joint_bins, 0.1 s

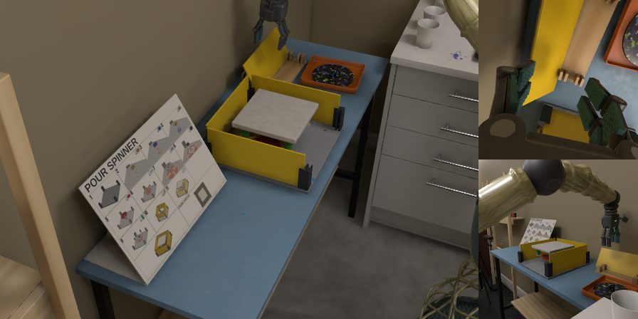R joints 129 30 33 61 -45 -76 -78, 941 -404 161, 8 1 -100, -100 3 -8, 74. Torso joints 461. Base. Camera 331 1327 1173, 30 -71 -64, -92 -38 -1

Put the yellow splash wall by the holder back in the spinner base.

121 126 128 113 131 119 119 168 128 128 128 128
